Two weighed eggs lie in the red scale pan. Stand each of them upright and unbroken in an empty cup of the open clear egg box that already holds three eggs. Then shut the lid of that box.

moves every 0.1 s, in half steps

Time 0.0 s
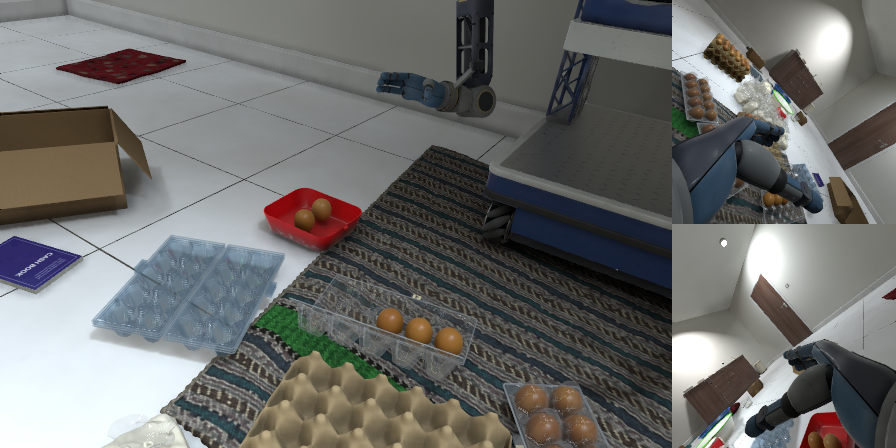C531 R540575512454485412413485548080t513490603i518589604m503590605r489590602e579511554 L616572381413487547548482586080t513510603i518411604m503411605r489410602e682503356

R500502500 L500504500
hold
Ri501500500r500491501
Rm501500500r500464495
Ri502500500m502500500r502447473
Rr502457456
Rr502481464
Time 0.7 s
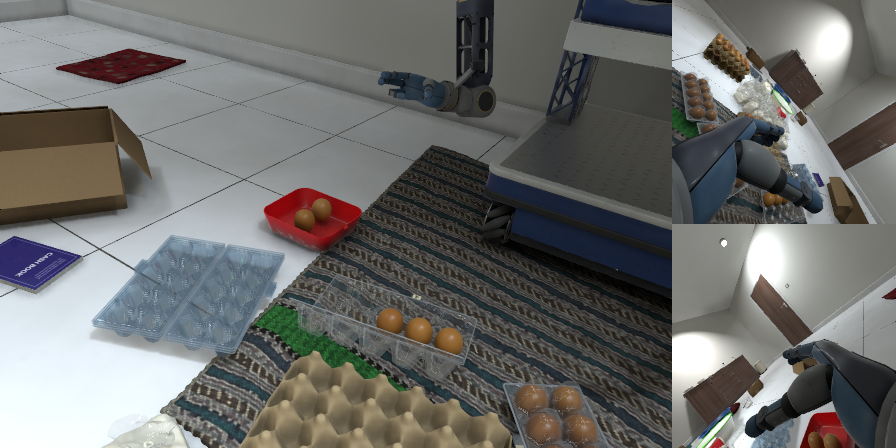C531 R540575512454485412413485548080t513490603i520589604m505590605r491537577e579511555 L616572381413487547548482586080t513510603i518411604m503411605r489410602e682503356

Rr501496482
Rr500499494
Rt500501500i500499500m500499500r500500495
R494506498504498498500t500512501i500485501m500488500
R487510497510496497500t500512501r500501498
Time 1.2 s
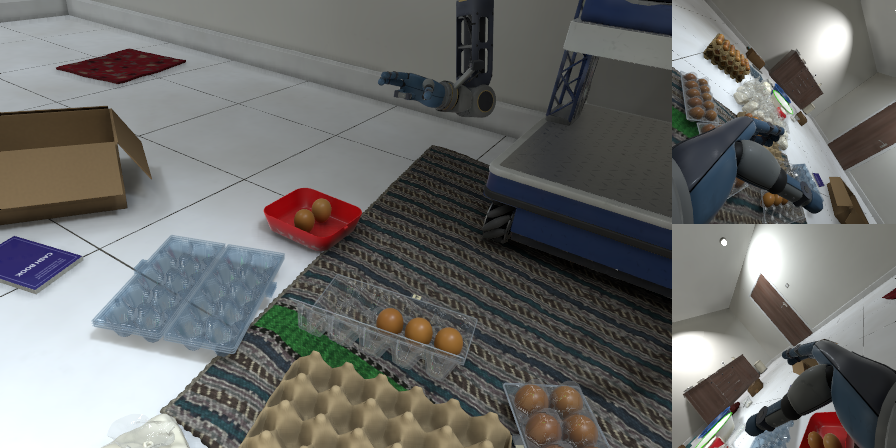C531 R540576511454487412413485547079t513493604i520584605m505586605r491533556e578510554 L616572381413487547548482586080t513510603i518411604m503411605r489410602e682504356

R477516497517492495500t500514501i500488500m500488500
R467522497523486493500t500505500i500496500m500495500
R461526495529484492500t500505500i500497500m500495500
R458528495530484491500t500504500m500499500
R457528494532484489500t500513500i500494500m500495500r500500498
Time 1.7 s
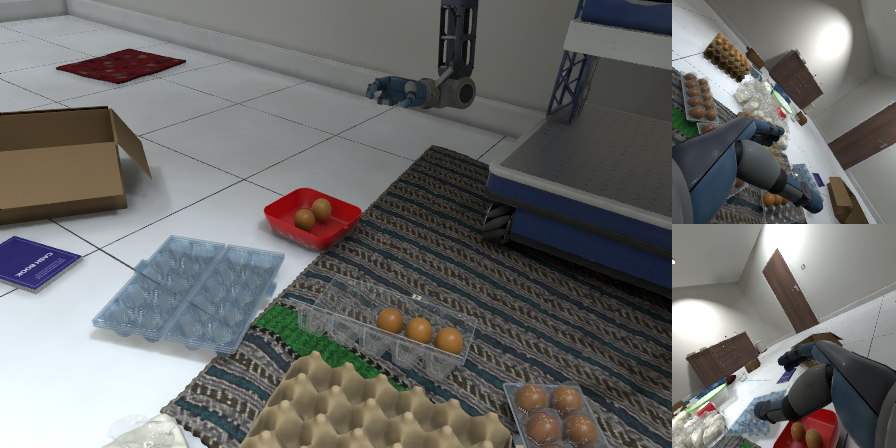C531 R531582510465509407407482533054t513506605i520572605m505574605r491534556e570506549 L616572381413487547548482586080t513510603i518411604m503411605r489410602e682503356

R458528492533484491500t500505500i500498500m500497500r500500499
R457528494533484491500t500498500i500501500m500498500r500500501
R457528494532484489500r500500501
R458526492530484491500
R458528492532484492500
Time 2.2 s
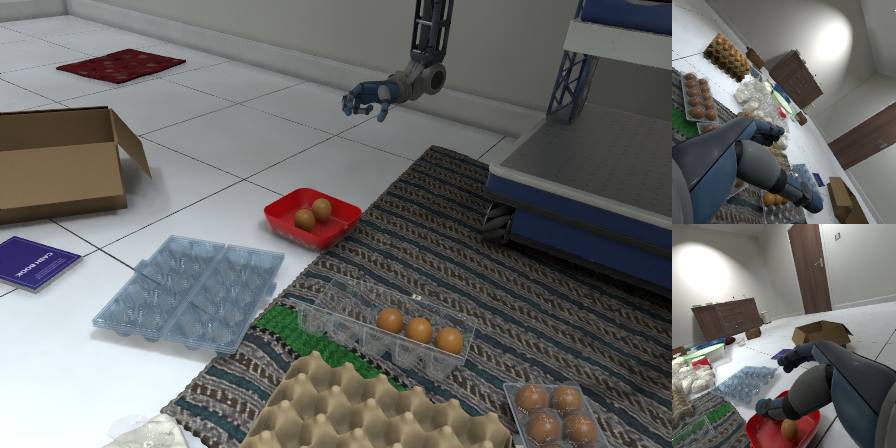C531 R520590508482539410402484512050t513508605i520571605m505571605r491534555e559499540 L616572381413487547548482586080t513510603i518411604m503411605r489410602e682503356

R458528492533486491500
R456528491533486491500
R458530492530484491500
R458530492530484491500
R459528490532484489500
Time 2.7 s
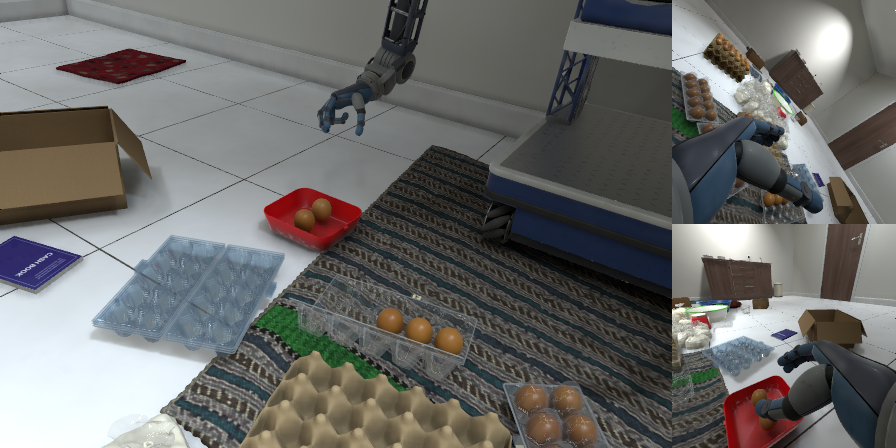C531 R509598507499564423401491494051t513507605i520571605m505571605r491534555e551496528 L616572381413487547548482586080t513510603i518411604m503411605r489410602e682503356

R459528490530484491500
R463524491526486493500
R474518494519490495500
R485512496512496497500
hold
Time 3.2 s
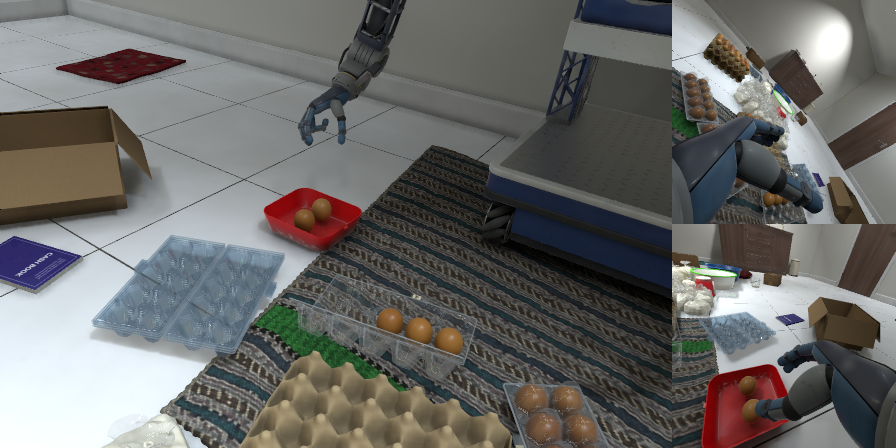C531 R502604505511579439402500482051t513507605i520571605m505571605r491534555e546496518 L616572381413487547548482586080t513510603i518411604m503411605r489410602e682503356

R498502499
R500502500500500500500
hold
R500508500 L498508499
R498520499e502514504 L498520499e501512498
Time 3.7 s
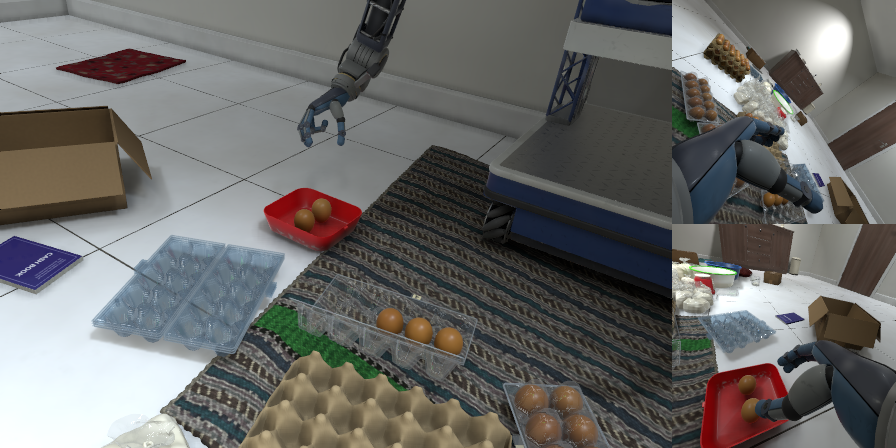C531 R501605505511579439402500482051t513507605i520571605m505571605r491534555e546497517 L616573381413487547548482586080t513510603i518411604m503411605r489410602e682504356

R500536500e501530506 L500538500e501528498
R500550500e502542504 L501550498e503542500
R499552502e502546504 L501552498e502544501
R500548500e502542501 L500550500e500542500
R500544500e500536503 L498544499e501536498
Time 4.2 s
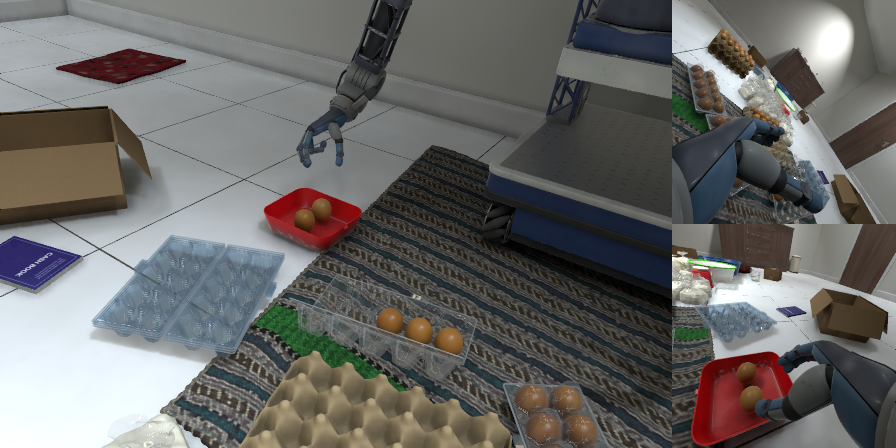C531 R501617505511579439402500482051t513507605i520571605m505571605r491534555e546508518 L616586381413487547549482586080t513510603i518411604m503411605r489410602e682516356

R498544499e500536503 L498544499e503536500
R500540500e500534503 L500540500e503532500
R500528500e499522502 L500530500e502522497
R500514500
hold
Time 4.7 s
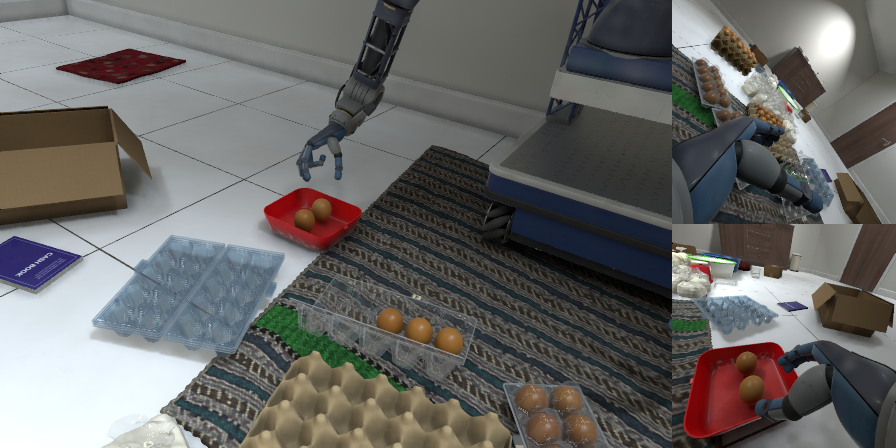C531 R501624505511579439402500482051t513507605i520571605m505571605r491534555e546516518 L616592381413487547548482586080t513510603i518411604m503411605r489410602e683524356

hold
hold
hold
R500514490
R499528482
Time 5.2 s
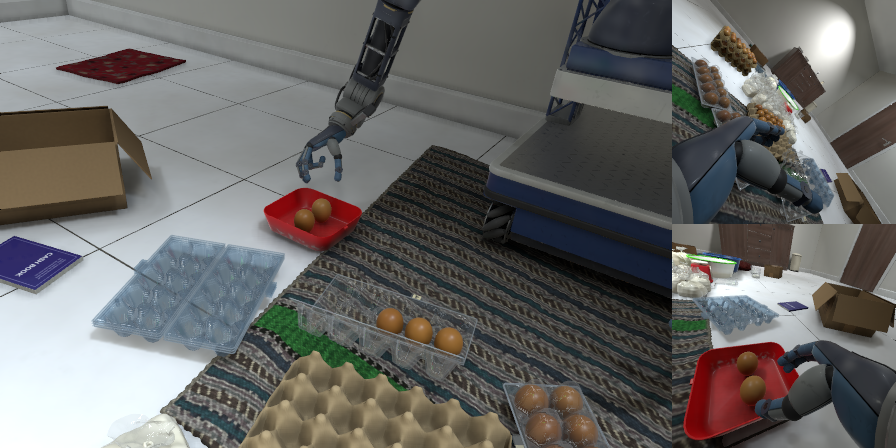C531 R501625504511579439402500482051t513507605i520571605m505571605r491534555e546517517 L616592381413487547548482586080t513510603i518411604m503411605r489410602e683523356

R500542472
R499550466
R501544467
R501532476
R502524484
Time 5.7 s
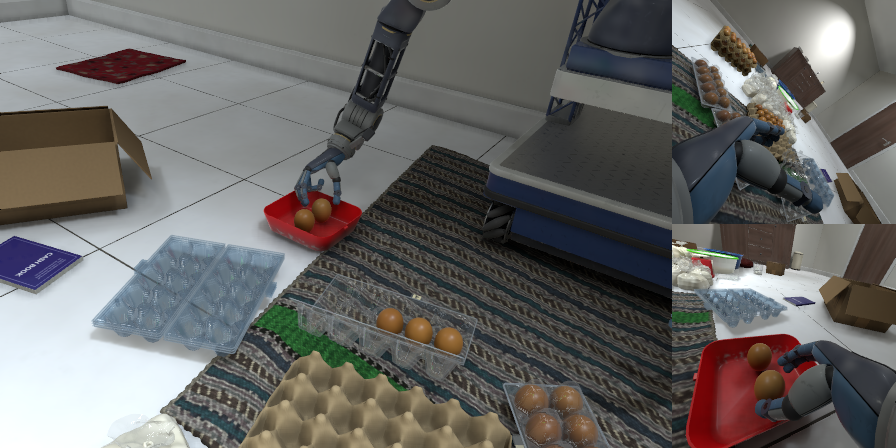C531 R502636496511579439402500482051t513507605i520571605m505571605r491534555e546527513 L616592381413487547548482586080t513510603i518411604m503411605r489410602e682523356

R503522487
R501514493
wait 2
R500502500
hold
Rt500505500i500495500m500495500
hold
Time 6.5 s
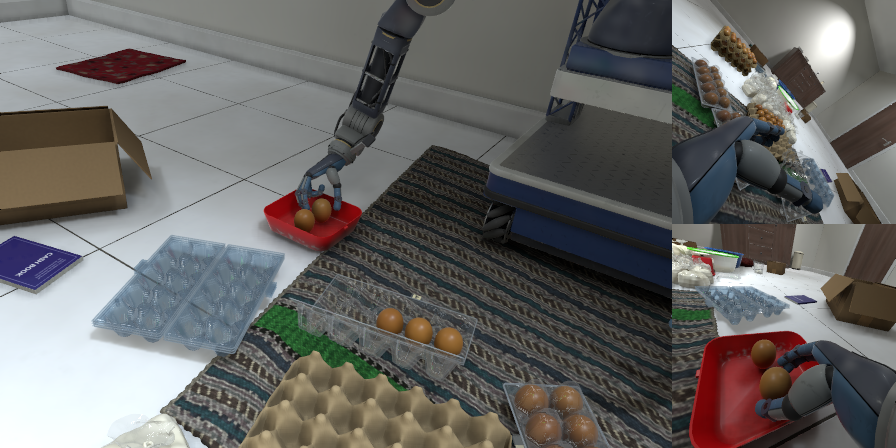C531 R502637495511579439402500482049t513508605i520570605m505570605r491534555e546528513 L616592381413487547548482586080t513510603i518411604m503411605r489410602e683523356

Ri500495500m500495500
Rt500504500i500495500m500495500
Rt500504500i500495500m500495500
Rt500504500i500495500m500495500
Rt500499500i500495500m500500499
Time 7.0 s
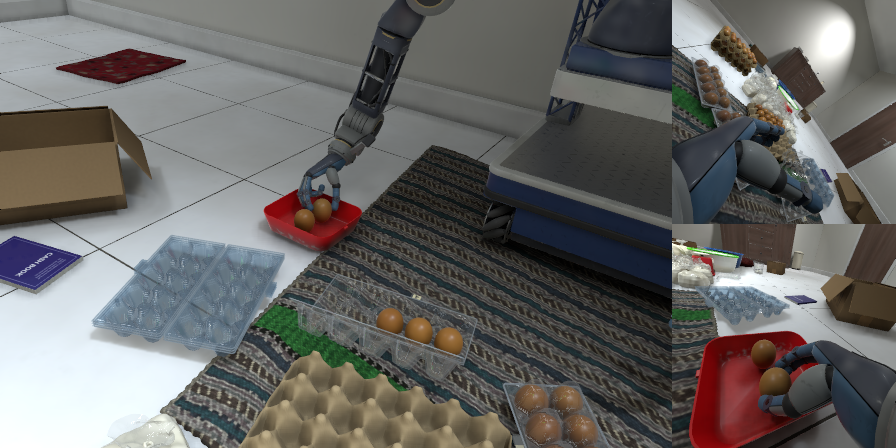C531 R502637495511579439402500482037t513513605i520563605m505563606r491534555e546528513 L616592381413487547548482586080t513510603i518411604m503411605r489410602e683523356

Rt500505499i500498499m500498499
Rt501511498i500497499m500495498r500500498
Rt501517497i499495499m500493499
Rt501515497i499494499m500493498r500500497
Ri499492499m500492498
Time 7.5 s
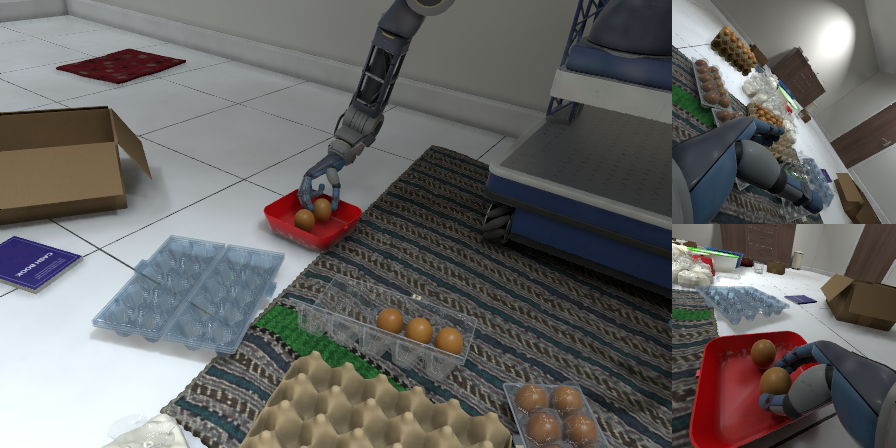C531 R502637495511579439402500482035t513515604i520562605m505563605r491534553e546528513 L616592381413487547548482586080t513510603i518411604m503411605r489410602e683523356

Rm500491498r500500498
Rr500500498
hold
Rr500500498
hold
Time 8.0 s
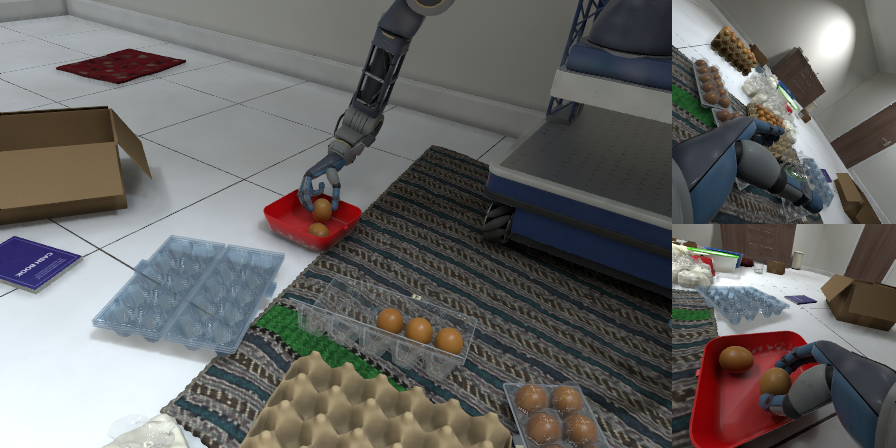C531 R502637495511579439402500482034t513515604i520561605m505562605r492534550e546528513 L616592381413487547548482586080t513510603i518411604m503411605r489410602e683523356

R500506500r500501498
hold
hold
R500486500r500501498
R500462500
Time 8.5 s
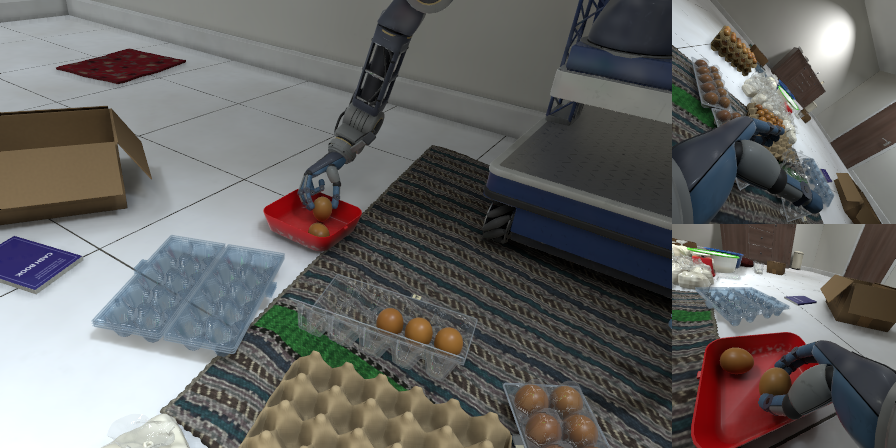C531 R502633495511579439402500482034t513514604i520561605m505562605r491535547e545524513 L616592381413487547548482586080t513510603i518411604m503411605r489410602e682523356

R501434496500502500500
R506418489500504500500
R520426465500508500500
R536446439500512500500
R548474420500514497500
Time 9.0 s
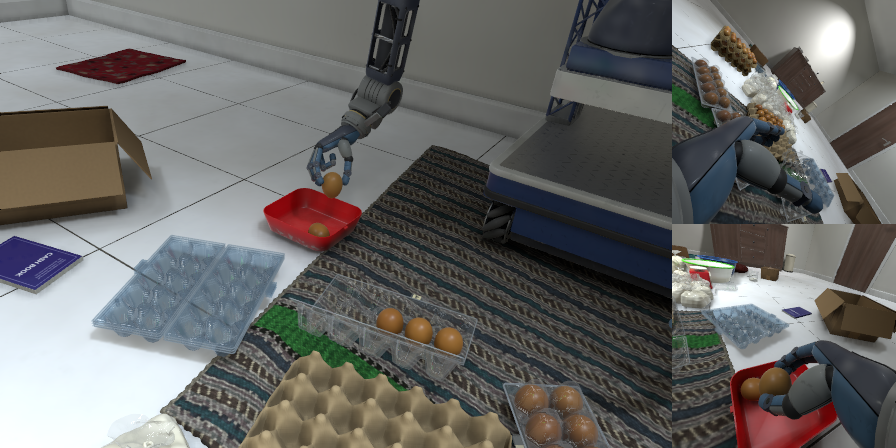C531 R507617486506579439401500490034t513515604i520561605m505562605r491536547e543505511 L616592381413487547548482586080t513510603i518411604m503411605r489410602e683523356

R553496414500516497500
R554506410500518500500
R554506410500518500500
R554504410500516500500
R554506410500516500500
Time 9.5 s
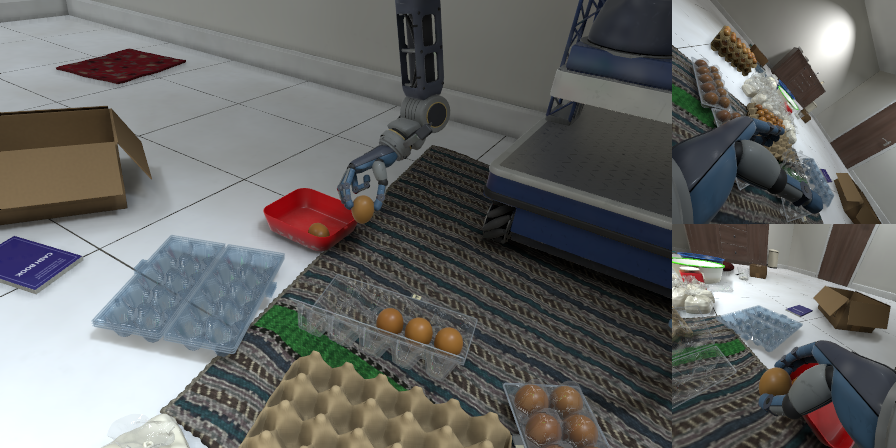C531 R522617461497579439400500506034t513514604i520561605m505562605r491536547e540503500 L616592381413487547548482586080t513510603i518411604m503411605r489410602e682523356

R553506407500518500500
R553506407500518500500
R554506410500518500500
R554506410500518500500
R554506410500516500500
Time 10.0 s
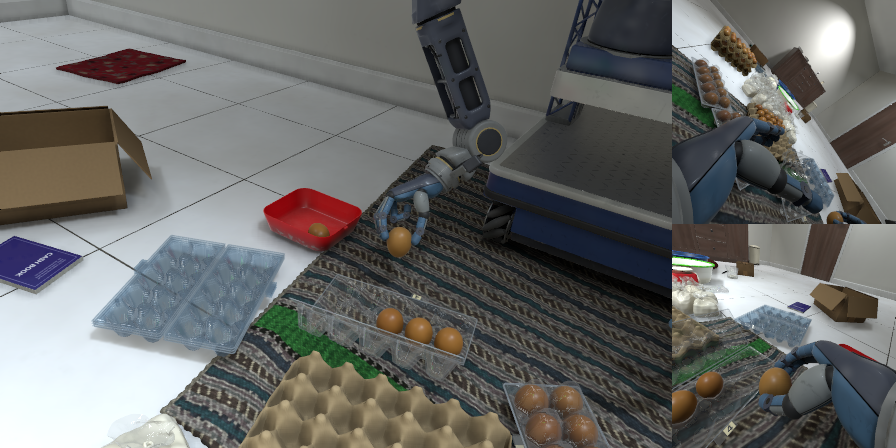C531 R536618437486579440403500523034t513514604i520561605m505562605r491536547e538510481 L616592381413487547548482586080t513510603i518411604m503411605r489410602e683523356

R554508410500516500500
R551514413500518500500
R544522422500520500500
R530534450500516500500
R513540477500510500500
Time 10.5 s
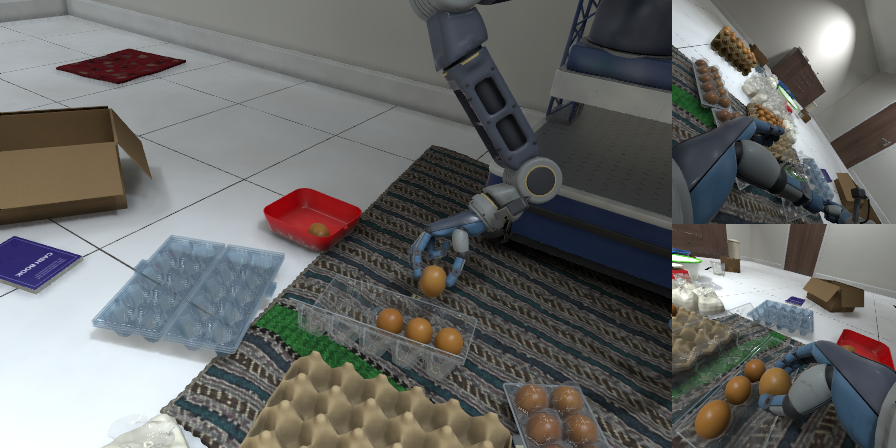C531 R547623418477579443407500538034t513514604i520561605m505562605r491536547e542523464 L616592381413487547548482586080t513510603i518411604m503411605r489410602e682523356

R502528494500506500500
hold
R500504500
hold
R498506499
R495520491
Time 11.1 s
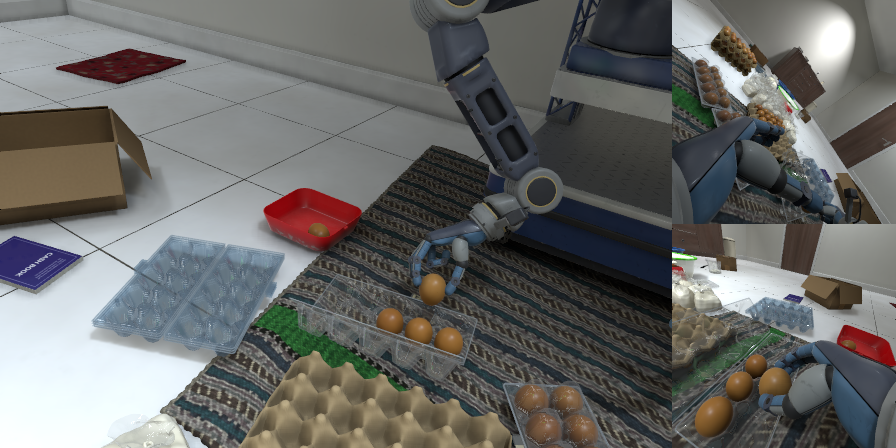C531 R547626418476579443408500539034t513514604i520561605m505562605r491536547e543527462 L616592381413487547548482586080t513510603i518411604m503411605r489410602e683523356

R494536482
R496542486500502500500
R498540493
R498534499
R500526500
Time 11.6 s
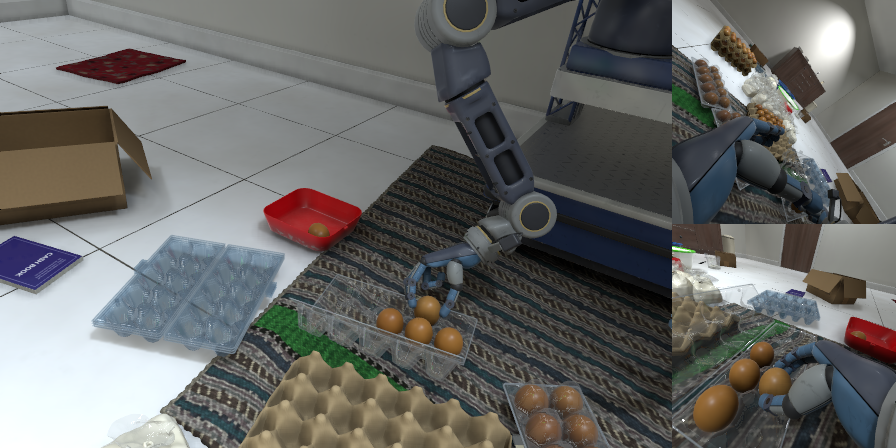C531 R546635415476579444408500540034t513514604i520561605m505562605r491536547e546534460 L616592381413487547548482586080t513510603i518411604m503411605r489410602e682523356

R500516500
hold
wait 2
Rt500507499i500497499m500496498
Rt500499500i500499500m500499500
Rt500498500i500502500m500502500
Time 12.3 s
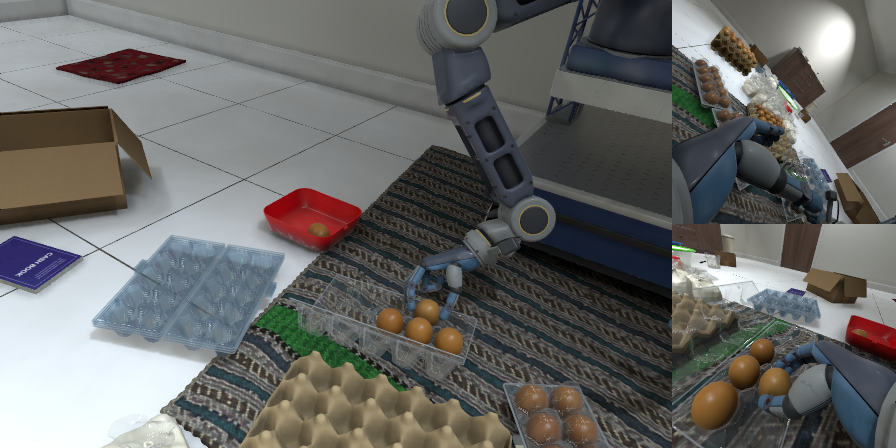C531 R546636415476579444408500540036t513513604i520562605m505562605r491536547e546536460 L616592381413487547548482586080t513510603i518411604m503411605r489410602e683523356

Rt500496500i500504500m500504500
Rt500494500i500510500m500509500r500499502
Rt500496500i500508500m500507500r500499504
Rr500498505
Ri500501500m500501500r500499505
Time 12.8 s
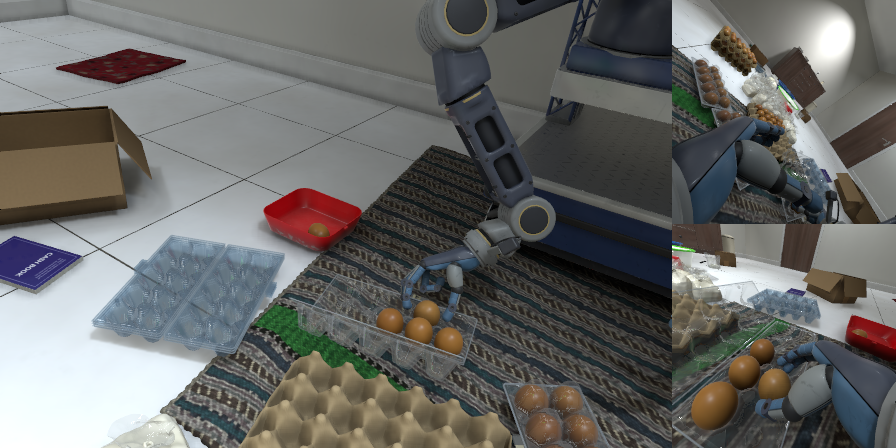C531 R546636415476579444408500540050t513508604i520571605m505571605r492534550e546536460 L616592381413487547548482586080t513510603i518411604m503411605r489410602e683523356

Rr500500505
hold
R500492500r500500502
R500472500
R496448505502498501500
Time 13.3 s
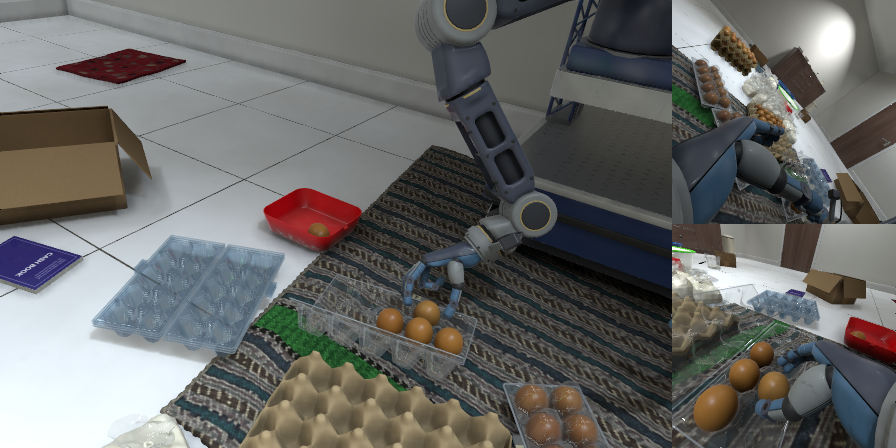C531 R547633415476579444408500540050t513508604i520571605m505571605r492534555e546533460 L616592381413487547548482586080t513510603i518411604m503411605r489410602e683523356

R491426511503496502500
R481428531509492505500
R466450555519488508500e480424528
R456474572527484511500
R452490580528480512500
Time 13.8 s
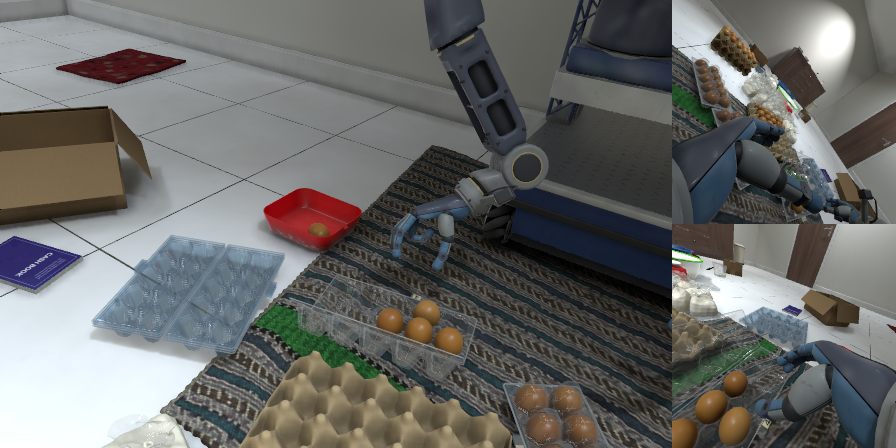C531 R540618427475584452405490531050t513508604i520571605m505571605r492534555e541515464 L616592381413487547548482586080t513510603i518411604m503411605r489410602e683524356

R451498581527480514500
R453502582527482514500
R454502581528480512500
R452502580528480512500
R452502580527482514500
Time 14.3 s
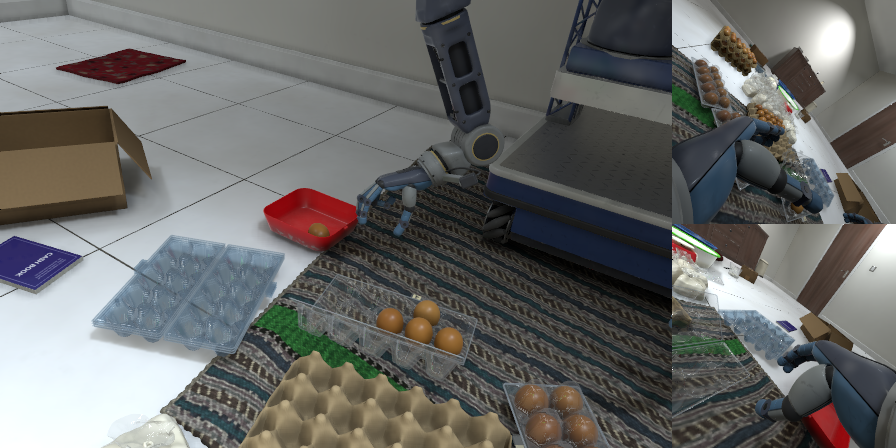C531 R526617450472591470404473507050t513508604i520571605m505571605r492534555e540507468 L616592381413487547548482586080t513510603i518411604m503411605r489410602e683523356

R452502580527482514500e496484525
R454502581528480512500e497488523
R454502581527480514500
R456512572527482514500
R460528563527482514500
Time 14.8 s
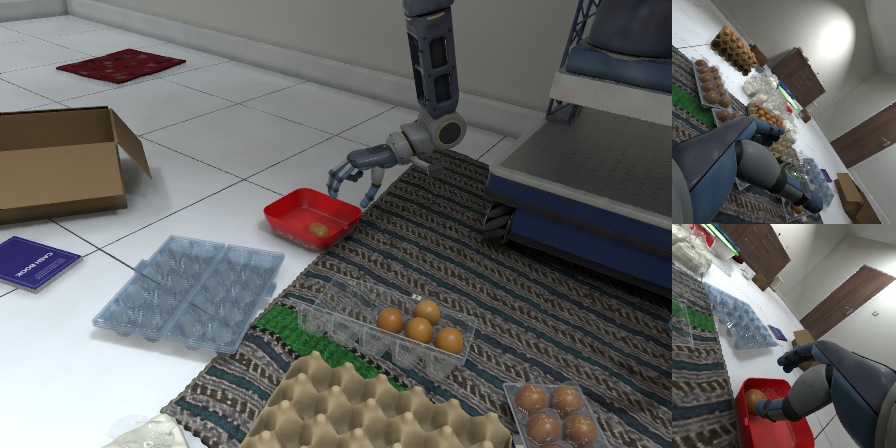C531 R513618472463592488409462482050t513508604i520571605m505571605r492534555e539507473 L616592381413487547548482586080t513510603i518411604m503411605r489410602e683523356

R471542543523484510500
R485548519515490507500
R493538502509496505500
R497520500
hold
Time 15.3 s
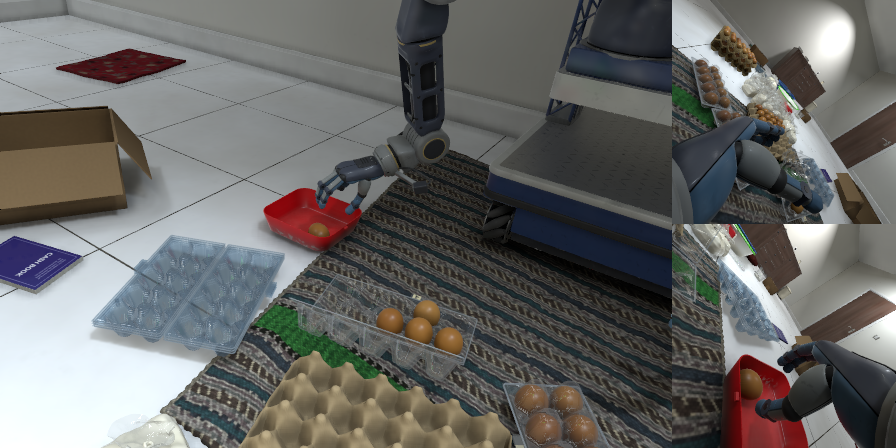C531 R509626478458591496414459469050t513508604i520571605m505571605r492534555e540517473 L616592381413487547548482586080t513510603i518411604m503411605r489410602e683523356

hold
hold
R492514497500498500500t500504500i500499500m500498500
R484528495t500509500i500496500m500496500r500500499
R478542495501498498500t500504500i500498500m500498500r500500499
R475548496500498500500t500499500r500500501
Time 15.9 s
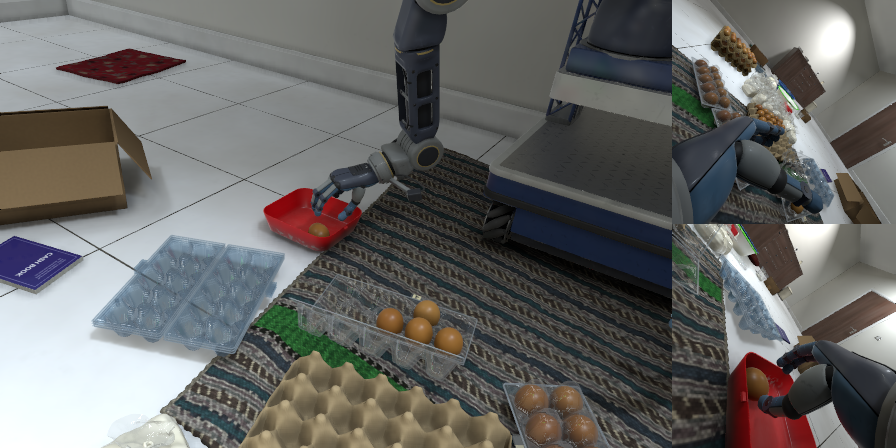C531 R506631477459591496414460468042t513513604i520568605m505568605r492534555e540522473 L616592381413487547548482586080t513510603i518411604m503411605r489410602e683523356

R480544497500498500500r500500501
R485534496
R488526498
R493522499
R496514499
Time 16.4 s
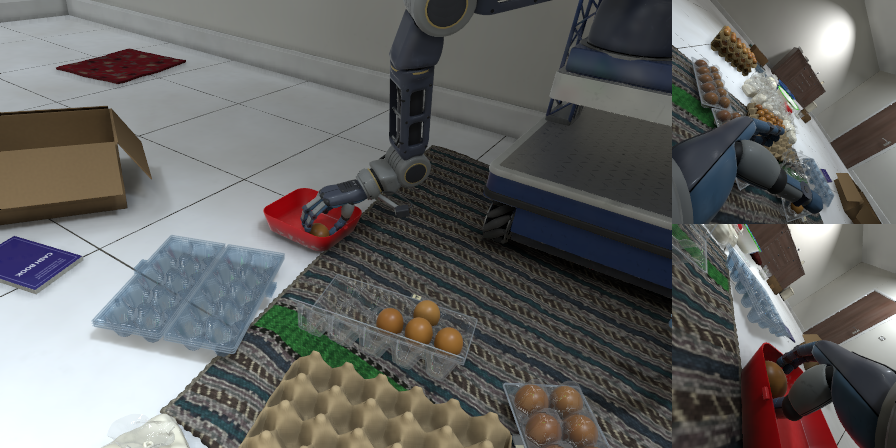C531 R502640476459591496415460467045t513510604i520569605m505568605r492534556e542529474 L616592381413487547548482586080t513510603i518411604m503411605r489410602e683523356

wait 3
Rt500505500i500495500m500495500
hold
Rt500505500i500495500m500495500
Rt500499500i500501500m500495500
Rt500499500i500501500m500495500
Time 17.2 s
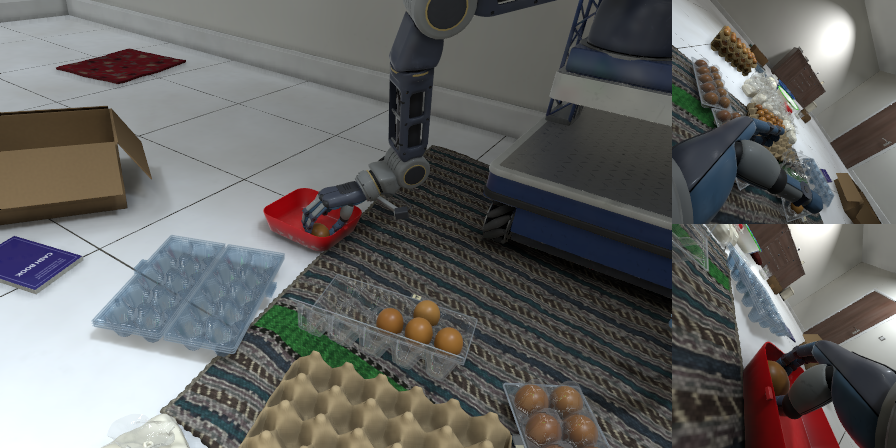C531 R502640476459591496415460467038t513513604i520565606m505563606r492534556e542530474 L616592381413487547548482586080t513510603i518411604m503411605r489410602e683523356

Rt500503500i500498500m500499500
Rt500509499i499495499m500498499r500500498
Rt501512498i499494499m500497498
Rr500500497
Ri500494500m500495499
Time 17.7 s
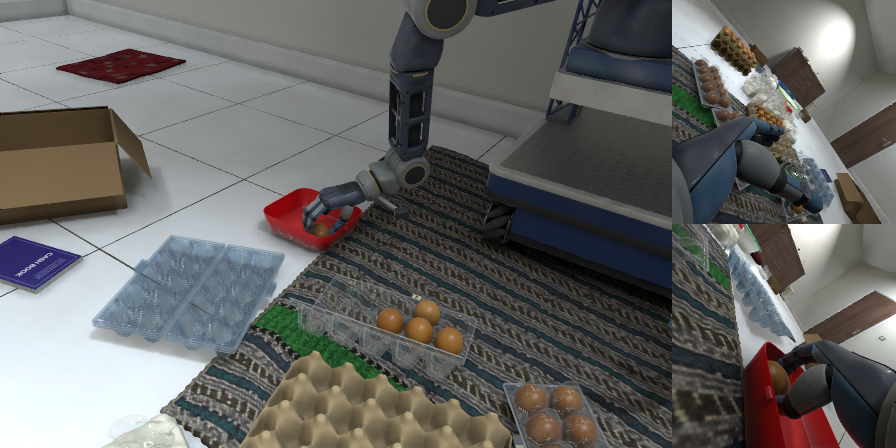C531 R502640476459591496415460467036t513515604i520565605m505562605r492534554e542530474 L616592381413487547548482586080t513510603i518411604m503411605r489410602e683524356

Ri500494499r500500498
Rr500500498
Rt500510499i499493499r500500498
R498502506t500511498r500500498
R496496518r500500498
R496494528t501512498r500501498
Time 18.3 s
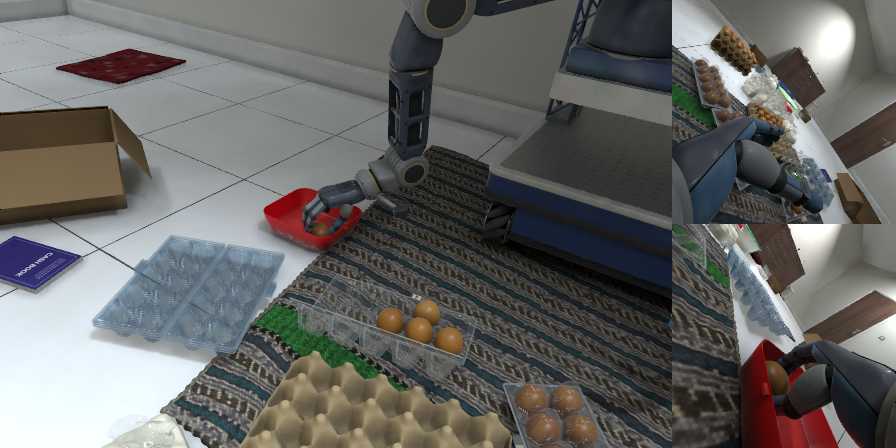C531 R501640478459591496415460467035t512515604i520564605m506562605r492534550e541529475 L616592381413487547548482586080t513510603i518411604m503411605r489410602e683524356

R495496532m500495498r500501498
R495502535
R495504535
R496508528r500501499
R496510518
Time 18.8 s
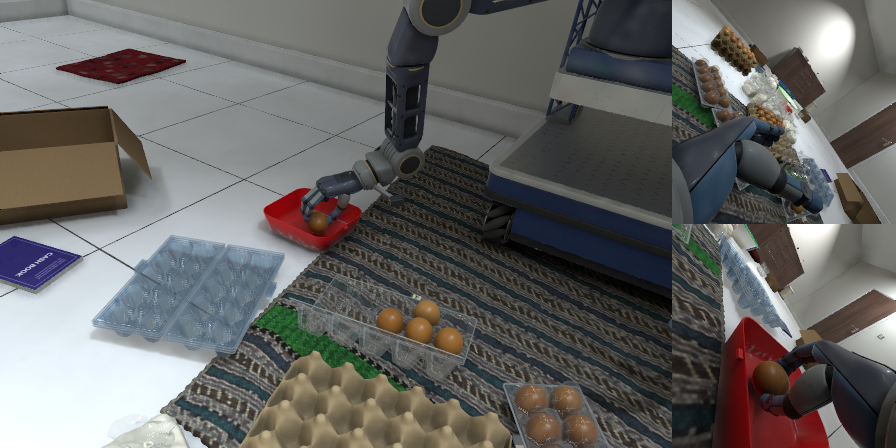C531 R500639486459591496415460467035t512515604i520564605m506562605r492535548e541530480 L616592381413487547548482586080t513510603i518411604m503411605r489410602e683523356

R497510510
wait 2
R500504500
hold
Rt501506500i500497500m500498500
Rt500499500i500499500m500499500
Rt500498500i500502500m500502500
Rt500496500i500504500m500504500
